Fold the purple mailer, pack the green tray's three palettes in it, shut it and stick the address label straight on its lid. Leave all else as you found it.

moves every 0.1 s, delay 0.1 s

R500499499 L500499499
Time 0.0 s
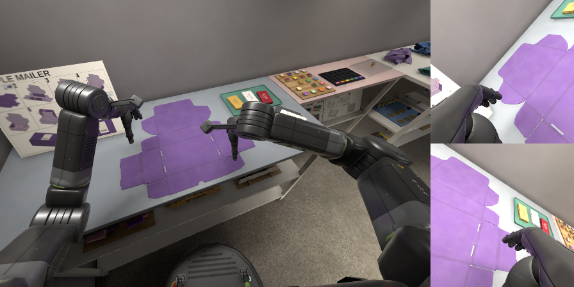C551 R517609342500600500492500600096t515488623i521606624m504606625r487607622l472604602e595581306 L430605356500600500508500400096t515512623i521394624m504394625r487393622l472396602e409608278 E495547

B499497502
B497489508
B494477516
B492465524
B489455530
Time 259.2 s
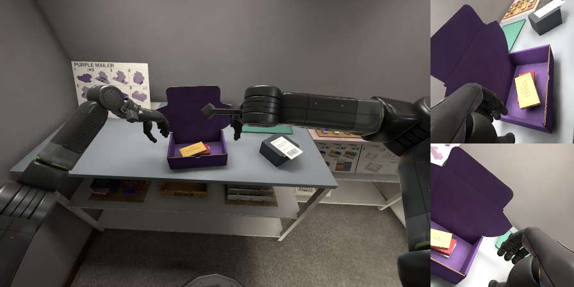C544 R519586357499598519496481598040t514519625i521574625m504574625r488575621l473577609e599547310 L449606371504600496429500429029t515476624i521431625m504431625r488430622l473428609e402583289 E492540

Re494535503
Re493534502
Re490535502
Re489535501
Re487535500
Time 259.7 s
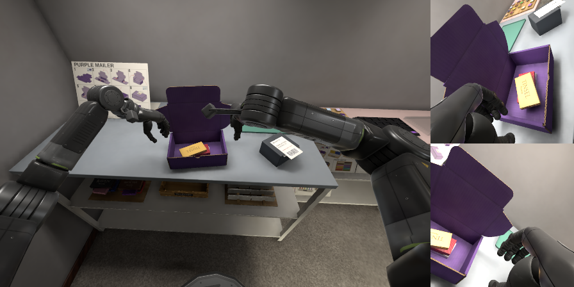C544 R519586357499598519496481598040t514519625i521574625m504574625r488575621l473577609e595568311 L449606370504600496429500429029t515476624i521431625m504431625r488430622l473428609e402583289 E492540

Re488527500
hold
hold
hold
R494494506503499500500t501501500i500499500m500499500r500499500l500499500 L503512503
R487488515507497501500t501502500i500498500m500498500r500498500l500498500 L505524506500499500500
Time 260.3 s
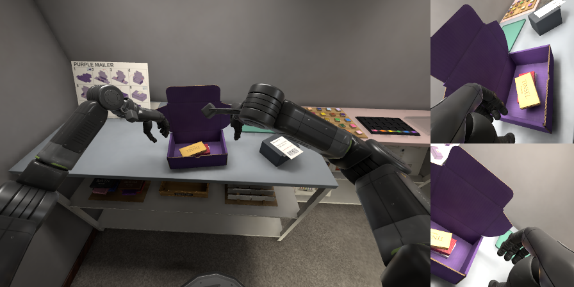C544 R519586357499598519496481598040t514519625i521574625m504574625r488575621l473577609e592574311 L449606370504600496429500429029t515476624i521431625m504431625r488430622l473428609e402583289 E492540

R477480526511495501500t501506499i500498500m500499500 L506530507500499500500
R470474534514494502500t500502500i500498500m500498500l500498500 L504524506
R466470538516493502500t500504499i500498500m500499500r500499500 L503518503
R465470539517493503500t500507499i500496500m500498500r500498500l500498500 L501514500
R466471539517493503500t500501500i500499500m499500500 L500511498
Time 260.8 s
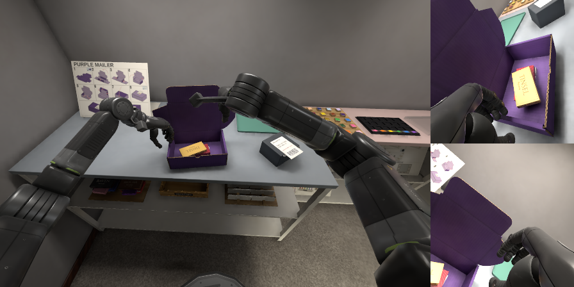C544 R506575373494592538488461592033t515524624i521571625m504572625r488573621l472574609e582571316 L451618373504600496430500429029t515476624i521431625m504431625r488430622l473428609e406588289 E492540

R468472537516494502500t500505499i500497499m500498499e477491508 L500510498
R474476531514495502500t500496501i500501500m500499500e481492506
R480482523511496502500e486495504 Lm501499502
R489491513 L499506498
Lm501498503
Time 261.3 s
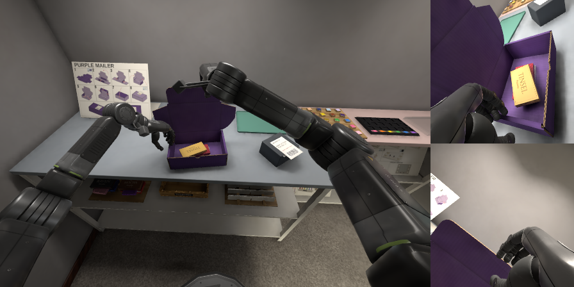C544 R492564389488582556482442580031t515524624i521570625m504571625r488571621l472573609e573568320 L451620374504600498430501429029t515475624i521431625m504432623r488430622l473428609e406589289 E492540

hold
Lm500497503
Lm500496503
R500500505501500500500t500503499i500499500r500498500l500498500 Lm499496504
R499501514502500500500t500508499i500497500m500499500 Lm499495504
R497502523503500501500t500501500i500499500r500497500l500497500
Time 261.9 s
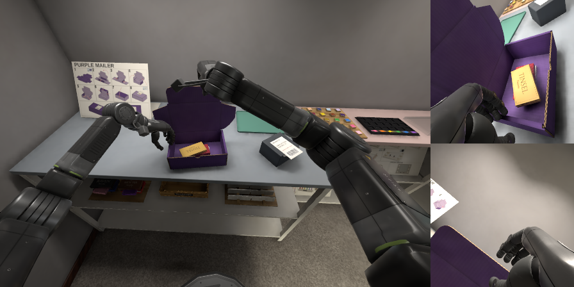C544 R492564391487581557482441579031t515524625i521570625m504571625r488571621l472573609e573568320 L451620374505600498430502429029t515476624i521431625m504432624r488430622l473428609e406589289 E492540

R496502529504500501500t500505499i500497499m500499500
R497505526504500501500t500499500i500498500m500498500l500498500 Lm500494503
R499510516503500501500t500502500i500496500m500496500r500496500l500497500 Lm500493504
R499515506t500502501m500496501l500495500
R500515501i500497500m500496500r500496500l500496500
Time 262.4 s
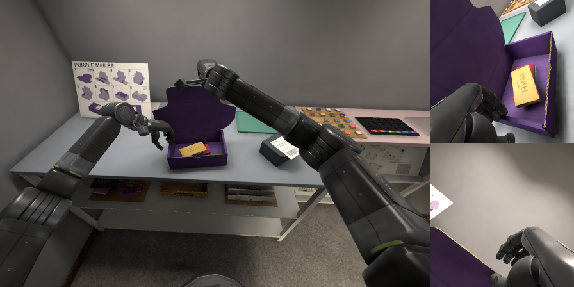C544 R491567402486578562483437576023t515529624i521565625m504567625r488566621l472568609e569571320 L451620374505600498430502429029t515476624i521431625m504433625r488430622l473428609e406589289 E492540

R500512499t500503500i500496500m500495500r500496500l500496500 Lm499492504
R501506499i500498500m500498499
R500503499t500508498i500496499m500497499r500495500l500495500
R500501500t499504500i500496500m500496500r500497500l500495500e502498500 Lm499491503
R500501500i500496500r500496500l500494500
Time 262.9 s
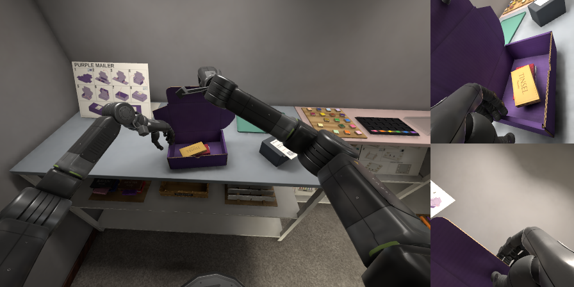C544 R491572403486577562483437575012t516534624i521561625m504562625r488560621l472562609e569573319 L451620374505600498430502429029t515476624i521431625m504432625r488430622l473428609e406589289 E492540

R501501500t500501501i500497501m500496501r500496500l500494500
Rt500497500i500499500m500495500r500496500l500494500 Lm500490504
R501502499i500501500m500495500r500496500l501500500
R500503500m500494500r500496500
R500503500500500500500m500495500r500496500 Lm499490504
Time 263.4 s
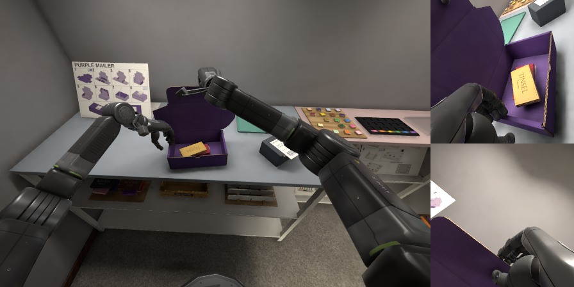C544 R491572403486577562483436575008t515534624i521558625m504556625r488555621l472557610e570573320 L451620375505600498430502429029t515476624i521431625m504431625r488430622l473428609e406589289 E492540

R500500500t500507499i499496499m500499499l500498499
Rt501515496i499491497m500499498
Rt502520493i499489496m500498497
Lm499489504
Rt502518493m500496498r500498500
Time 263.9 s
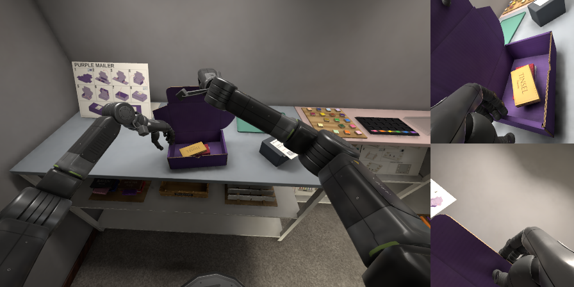C544 R490573403486577562483437575002t515536624i521555624m504552624r488552622l472558609e570573319 L451620374505600498430502429029t515476624i521431625m504432625r488430622l473428609e406589289 E492540

R501497500t502517494r500497499
R501497501r500496498
Rr501496498 Lm499488504
R501497500i500493498m501497499
hold
hold
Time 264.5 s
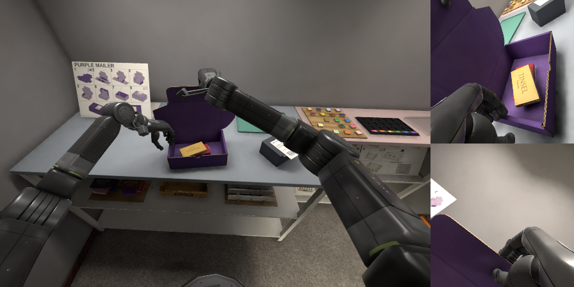C544 R491573403486578561482437576002t515536624i521555624m504552624r488551621l472557609e570573319 L451620374505600498430502429029t515476624i521431625m504431625r488430622l473428609e406589289 E492540

R502499489506500501500
R504501478511500502500
R505506472516501504500
R504511474518501505500
R503518477519500505500e513533484 Lm499489504
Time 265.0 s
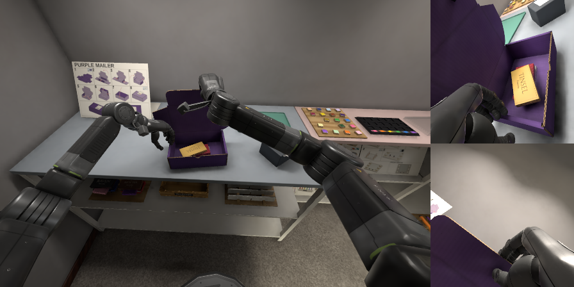C544 R492573395484567573485426565001t516537624i521555624m504552624r488551621l473557609e574579317 L451620374505600498430502429030t515476624i521431625m504430625r488430622l473428609e406589289 E492540

R503525480519500504500
R502531485518500504500t500515494i499492497m500496498l501498499 Lm499490504
R501535491517500504500t500510497i499493498m500496498r500496498 Lm499490504
R500533496513500503500t500501500i500497499m500497499r500497499l500499500 Lm499491504
R500528498507500502500t500495502i501500500m500498499r500498499l500501500
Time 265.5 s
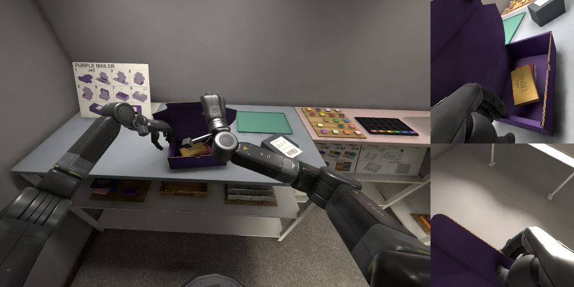C544 R492582388479537591491407536000t515542622i521556625m504555626r487554623l473557609e578598308 L451620375505600498430502429030t515476624i521431625m504429626r488430622l473428609e406589290 E492540

R500520498504500502500t500495501i500501500m500499499r501499499l499503501
R499515497503500501500t500498501i500500499m500498499r501498499l500501500 Lm499491503
R499514497502500501500t500498500i500500499m501498499r501499499l500501500
R499516499t500497500i500502500m501500499r500500499l500503500
R499522501500500500500t500493500i500508500m501508499r500505500l500508500e497505497 Lm500491503
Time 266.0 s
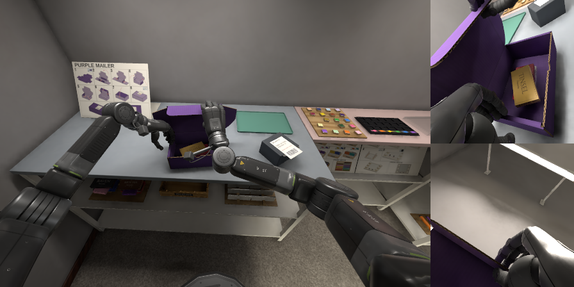C544 R492587386479530593493405529005t515537623i521558624m504557626r488556622l473559609e578602305 L451619375505600498430502429030t515476624i521431625m504430626r488430622l473428609e406589289 E492540

R498527504t500497501i500504501m500506499r500506499l500505500e496506497
R498529509499500500500t500494501i500506501m500508499r500512499l500506500e493506498
R497528512t500495501m500504499r501509498e492506498
R498521510i500503500r501506498
Rm500496498r500500499 Lm500492503
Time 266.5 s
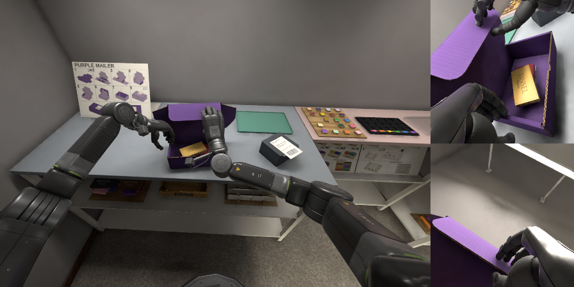C544 R492596389479529593493404528025t515530624i521567626m504572626r488569621l473567609e576604304 L451620375505600498430502429030t515476624i521431625m504430626r488430622l473428609e406589289 E492540

Rm499494498r499497501
Ri500499499m499492498r499496501 Lm499492503
Rm499492499
Rm500491499
Ri500499500
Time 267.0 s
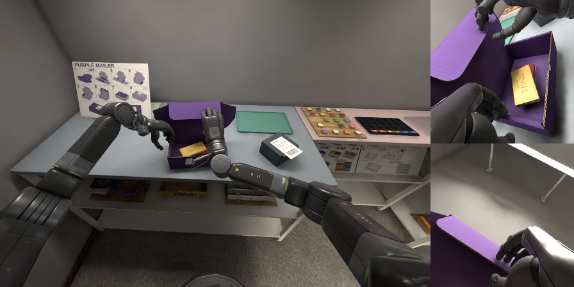C544 R492598389479530593493404529025t515528624i521566625m503570625r487566622l473568609e576604304 L451620375505600498430502429030t515476624i521431625m504430626r488430622l473428609e406589289 E492540

Rm501492499
Rm501493499 Lm499493503
Rm501493499
hold
hold
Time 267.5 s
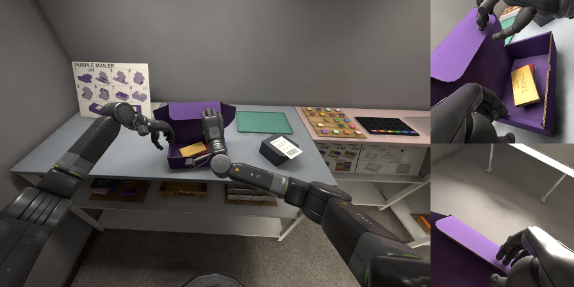C544 R492598389479530593493405529021t515528624i521566625m504564625r487566622l473568609e576604304 L451620375505600498430502429030t515476624i521431625m504430625r488430622l473428609e406589289 E492540

hold
Rm499497498
R500502497497500500500t500499500m499498499l500501500 L499505498498499501500
R501498491495500499500m499499499 L499497498498497501500
R504492483492501499500i500501500m500501500r500501500 L498485499498493500500
R508487475489502498500t500499500 L497469502500487497500
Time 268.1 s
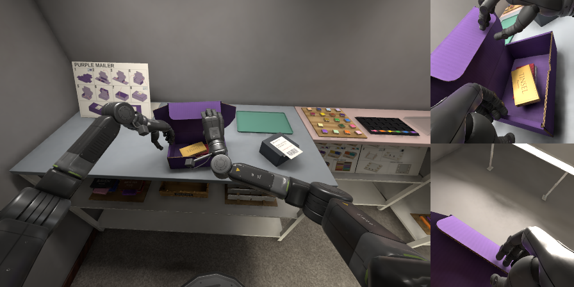C544 R492597386479534592492406533022t515528624i521566625m503564625r487566622l473568609e578604302 L451619374504600497432501427031t515476624i521431625m503427627r488430622l473428609e405588289 E492540

R514483473484502498500t500499500m500501500l500501500e519490501 L494456503501482495500m501503498
R520481479479501498500m500501500r500501500e522481505 L491454504501479493500m501506497
R527479492476500499500t500499500i500501500m500502500r500501500l500502500e524473509 L488458505500478492500m501506497
R533476503473499500500e526465510 L486462507499479492500
R535475510471499501500t500499500i500502500m500503500r500501500e525459511 L485465508499481492500
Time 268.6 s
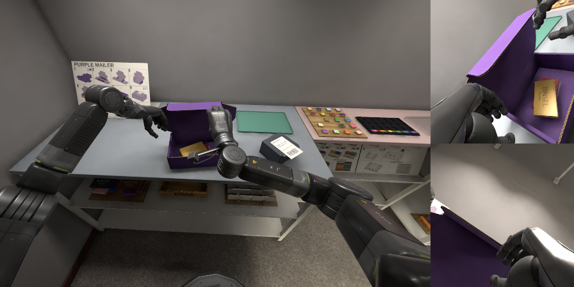C544 R500591377482558580491418557024t515527624i521567625m504566625r487567622l473569609e586598303 L448601376514599500455506411031t515476624i521431625m504429626r488430622l473428609e402584288 E492540

R535474514469498502500t500499500e522456511 L485467509499482492500m500501500
R532479519469497504500t500498500r500502500l500501500e516459510 L487470512500482493500
R527486529469497505500r500501500 L492477518500483493500
R520493539470497507500i500501500m500501500r500501500 L497483525500483493500
R514499547472497508500 L501490530500483493500
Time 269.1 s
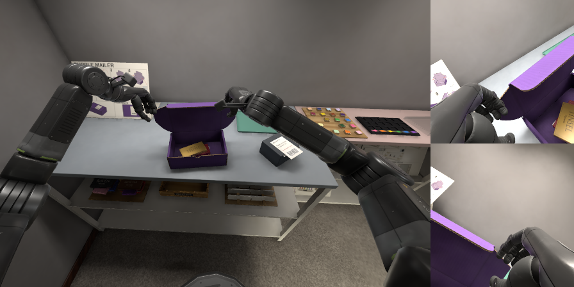C544 R517582387476590537491460591029t515525624i521569625m504569625r487569622l473571609e594576310 L442586383527596506489509401030t515476624i521431625m504431625r488430622l473428609e403577292 E492540

R509502545476497508500 L502493529500485494500
R506502535482498506500 L502496522500489496500
R504501521488498504500 L501496513500493498500
R501501509 L501497505
R500500501 L501498500501499500500
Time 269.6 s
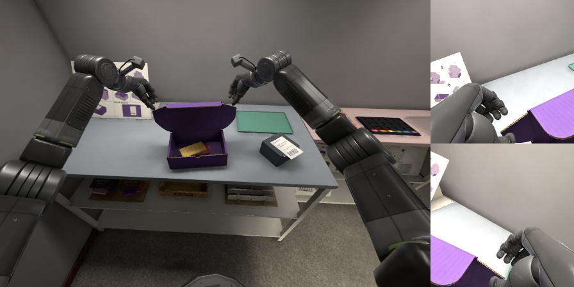C544 R520582402465594504489491599030t515525624i521569625m504569625r487570622l473571609e583569316 L442583394533594511510508401030t515476624i521431625m504431625r488430622l473428609e409573296 E492540

hold
hold
hold
hold
hold
R499500498
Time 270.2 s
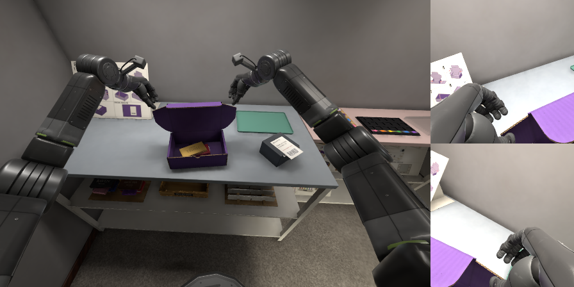C544 R520583403465594505489491599030t515525624i521569625m504569625r487570622l473571609e583569316 L443583395533594512510509401030t515476624i521431625m504431625r488430622l473428609e409573296 E492540

hold
hold
hold
R498505499t500501500m500501500r500498500l499498500 L502505500t500501500i500499500r500502500l500502500
R496511499500501500500t501505499i500499500m501500500r500496500l499496500 L504511501t500496500i500501500m500501500r500504500l500505500
R494516499t500502500m500499500r500498500l500498500 L506516502t500499500m500502500r500502500l500502500
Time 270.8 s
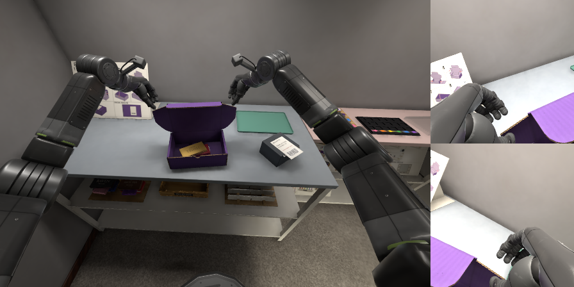C544 R520584403465594505490491599030t515525624i521569625m504570625r487569622l473570609e583570316 L443584395533594512510509401030t515476624i521431625m504431625r488431622l473429609e410574296 E492540

R494515500t500504500i500496500m500496500r500495500l500496500 L506515502499500499500t500496500i500504500m500505500r500505500l500505500
R494515500499500500500t500503500r500497500 L507515502t500496500i500504500m500505500
R494514499t500504500i500496500m500496500r500495500l500495500 L506514502500501500500i500504500m500505500r500505500l500505500
R496510499t500504500i500496500m500496500 L504509501t500497500i500504500m500505500
R498505499i500496500m500496500r500495500l500495500 L501504500t500497500i500504500m500505500r500505500l500505500
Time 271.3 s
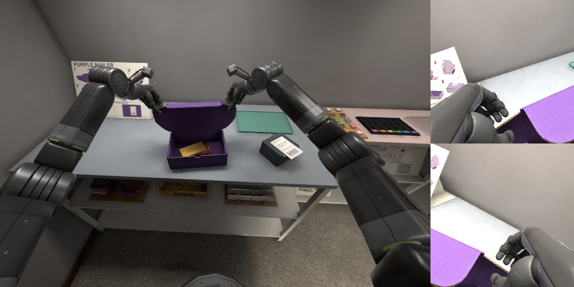C544 R517592403465594504490492599020t515530624i521565625m504565625r487563622l472565609e581574316 L446592397533594511509508401019t515470624i521436625m504437625r488437622l473435610e412577296 E492540

Rt500503500i500496500m500496500r500495500l500495500 L501501499t500497500i500504500m500505500r500505500l500506500
R499500498t500504500i500496500m500496500r500495500l500495500 Lt500496500i500504500m500505500r500505500l500506500
Ri500496500m500496500r500495500l500495500 Lt500496500i500504500m500505500r500505500l500506500
R500500499t500504500i500496500m500496500r500495500l500495500 L500500499t500496500i500504500m500505500r500505500l500506500
R500500499t500504500i500496500m500496500r500495500l500495500 Lt500496500i500504500m500505500r500505500
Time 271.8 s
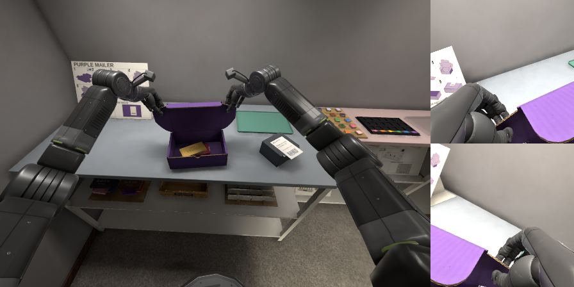C544 R516593403465594504490492599009t515535624i521559625m504559625r487556622l472557609e581574316 L446593397533594511509508401007t516466624i521442625m504444625r488444622l473443610e412578296 E492540

R500501499t500504500i500496500m500496500 L501501499t499496500i500505500m500505500r500504500
R499500499t500504500i500495500m500496500l500498500 Lt499496500i500505500m500503500
Rt500499500i500495500m500496500 Lt500501500i500505500m500500499
Rm500495500 Lt501494498i500502499m500502498r500504500l500504500
Rt500507498i499498499m500500499r501498499l500498500 Lt502488496i500504498m500504498
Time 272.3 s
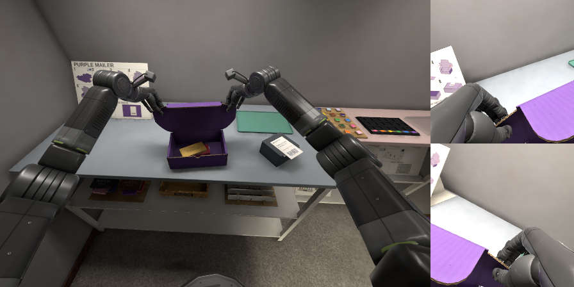C544 R516594403465594504490492599001t515538625i521554626m504554625r487552622l472553609e580574316 L447594397533594511509508401001t515463625i521447626m504448626r488448622l473447610e412578296 E492540

Rt501516495i499496498m500500499r501497499 Lt502481493i499506497m500505498
Rt502520492i499494496m501499498 Lr501504498
Rt502517493i499492496m501497498 Li499507497m500505498r501504498
R500499498500502500500t502516494i499490496m501496498 L500499498500498499500
R500498497499508502500r500496498 L500499496499492498500t501484494
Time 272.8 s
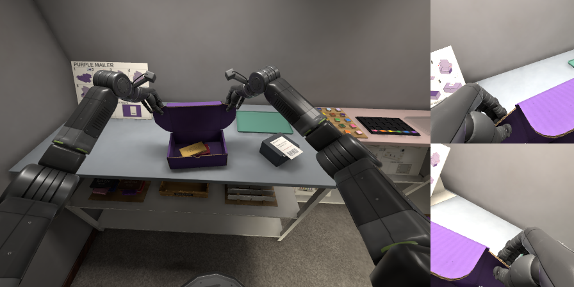C544 R516594403465594504490492599000t515541624i521554625m504554624r488552622l473551609e580574316 L447594397533594511509508401000t515461624i520447625m504449625r488451622l473451610e412578296 E492540

R500498495498515504500 L501499494498485496500i500508497m501505498e497503498
R499499493496522505500e500501500 L502499493497478494500
R499499491495526506500 L503499492497475493500
R498499491495527506500 L504499492496473493500
R497499491495527507500 L504500492496473492500
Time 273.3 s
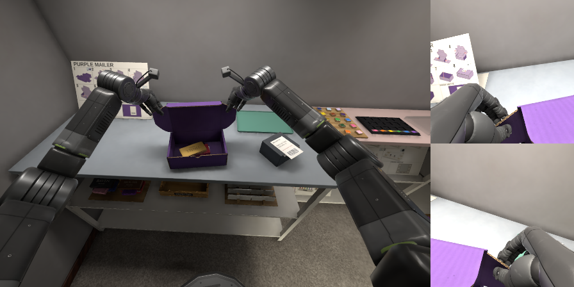C544 R516594401461591511522498598000t515540624i520553625m505553624r487552622l473551609e581575316 L447593395536591518539502408000t515462624i521448625m504449625r488450622l473451610e412581295 E492540

R497499491495528507500i500492497 L504500492496472492500
R497500491495528507500 L505500491497472492500
R497500491495527507500 L505500492496473492500i499505498
R497500491494526508500 L505500492496474491500
R496500492493524513500i500493497m499498499 L505500493495477486500
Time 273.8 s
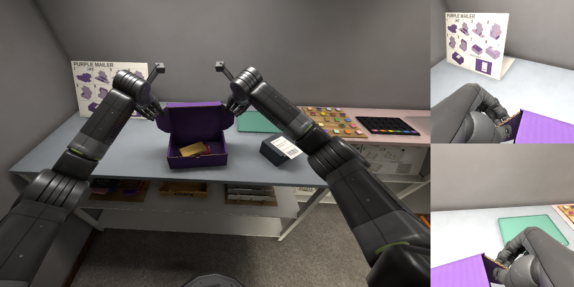C544 R515594398458588522562510578000t515539624i521552625m505553624r487552622l473551609e574577317 L449594391537588529576490435000t515462624i521449625m504449625r488450622l473451610e418583297 E492540

R495500493492521517500e490504500 L506500494496479482500
R494500493492519520500 L506500494496481478500
R493500493492518521500 L508500495496481478500e505502500
R491500494493520519500 L510500496497480480500e507501502
R489500493495521516500t502520493i499493498m501498500r501498499 L512500496498480483500e510504502
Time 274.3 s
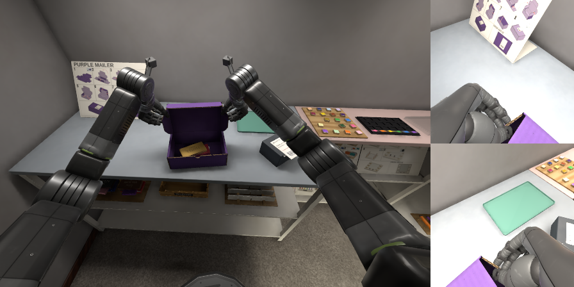C544 R512594395443577529577539550002t515537625i521553625m503554624r487552621l473551609e569580317 L452594389551577539585461466002t515465625i520448625m504448625r488451622l473451610e422584298 E492540

R489504487502516513500 L512504490504484487500i500504498r500502499e506518494
R492509480510509510500 L512508481511491492500
R495515471518501506500 L510515472519499498500
R496521467523496502500 L510521468524504502500
R497528466526493499500 L510528467526507505500
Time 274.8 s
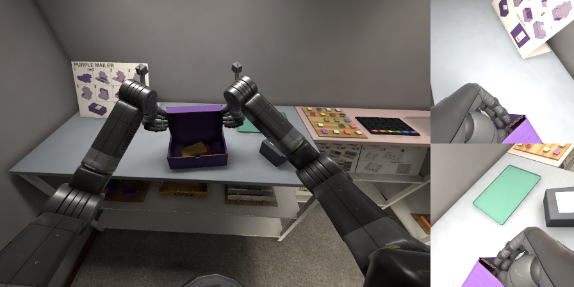C544 R511597388439562550579545541005t515535626i521554626m504557625r487554622l473551609e576594310 L455597383551562560586455474006t515467625i520447625m504446626r487449623l473451610e417600287 E492540

R496532469527492498500m500494498r501497498e534534464 L510531470526507507500e476543447
R496534473526492497500e531529464 L509533474525508508500
R496533478524491495500e525523467 L508532480522508509500t503478492m500510495
R496524486516489492500t504522492i499490496m500493497r500499500e520511478 L506524487514511511500
R497513493508487489500t504516495i499492497m500494498e517498491 L504513494506512512500t504479492m501512494
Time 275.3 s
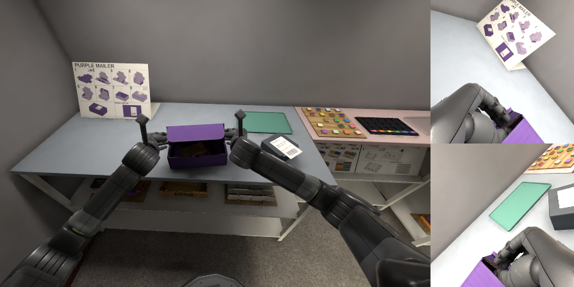C544 R512609377437540567577516562005t514537625i521556626m504557626r488552621l473551609e591606295 L456609372550540577587483453005t514465625i521446625m503444627r487450622l473451610e407615266 E492540

R497505498502490491500t501505499i500496499m500498499r500501500 L503505499501510509500
Rt499499500i500499500m500501500l500501500
Rt498499500i500499500m500502500r500502500l500502500 L503502500499504501500
R496503500499497499500t498498499i499500499m500503500r500503500l500503500
Rt499498499i499500499m500504500r500503500l500503500
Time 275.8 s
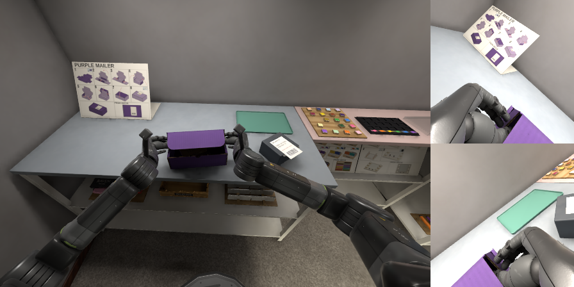C544 R512610375435543563572507569010t515534626i522559627m504558626r488553621l473553609e594605294 L455611370552543574584494445006t516465625i521444626m504445627r488452621l473451610e404614264 E492540

Rt499496499i499504499m500505500r500506500l500506500
Rt500497499i500503498m500502499l500506500
Rt500498499i500502498m500500499r500504501l500506500
Rt501500500i500500499l500505500 Lt501480493i500509497r500501499
Rt501502500i500501500r499502501
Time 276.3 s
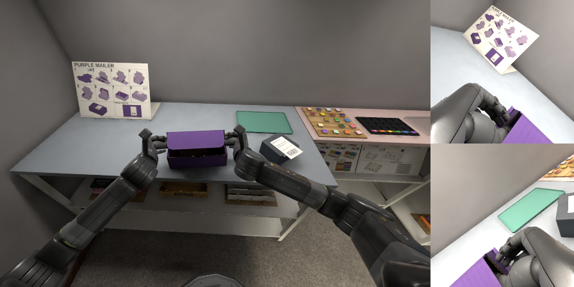C544 R512611375434543562571507570016t514531624i521562625m504562625r488560621l473560609e594604294 L455611370552543574583494445005t516464624i521444626m504445627r488452621l473451610e404614264 E492540

Rt502508499i500498500m500499500
Rt502510497i500496499m500498499
Rt501506498i500497499m500499499l500501500
R499499499t500497500i499500500m500502500r500502500l500503500 Lt499481493m501512494
R503500494t500492502i500502501m500505501r500504500l500504500
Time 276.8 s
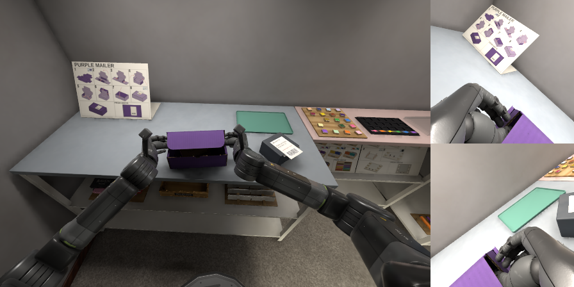C544 R512611375434543562571507570010t515536623i521562625m504560624r487562622l473564609e594604294 L455611370552543574583494445005t517464625i522444626m504445627r488453620l473451610e404614264 E492540

R507501488t500492501i500503501l500504500
R515503480t500492501i500504501m500504501r500503500l500503500
R521502476t500497500i500502500m500502500
R525498480500499499500t500497500i500503500m500503500r500503500l500503500e528490484
R526490489500498498500i500501500m500502500e528482490
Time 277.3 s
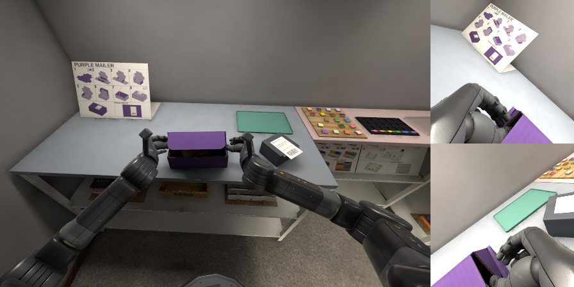C544 R518612367434544561571507571024t515527625i521566626m504566625r487566622l473568609e600605289 L456611370553543573583493444004t517465625i522445626m505445626r488453620l473451610e404614264 E492540

R522477496497493492500t500497500i500504500m500504500r500504500l500504500e527470501
R515466497493488486500t500498500i500502500m500502500r500502500l500502500e523461510
R504458499491483480500t500496500i500504500m500504500r500504500l500504500e513455520
R494458500490480477500t500498500i500502500m500501500r500502500l500502500
R484463502489478475500t500496500i500504500m500504500r500504500l499504500
